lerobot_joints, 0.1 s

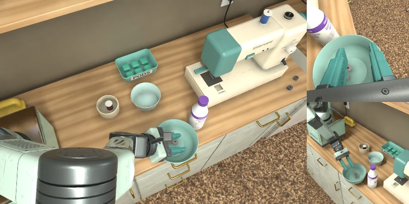R joints 51 55 35 136 1 -53 145, 472 -147 140, 79 -8 -61, -12 -99 -2, 38. Camera 285 -355 892, 21 45 -87, 91 -42 0
{"j1.pos": 50.8, "j2.pos": 55.4, "j3.pos": 35.4, "j4.pos": 136.2, "j5.pos": 1.4, "j6.pos": -53.1, "j7.pos": 144.8, "grip.pos": 40}

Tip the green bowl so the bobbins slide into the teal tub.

{"j1.pos": 55.2, "j2.pos": 57.7, "j3.pos": 35.3, "j4.pos": 135.7, "j5.pos": 0.3, "j6.pos": -52.5, "j7.pos": 149.8, "grip.pos": 40}
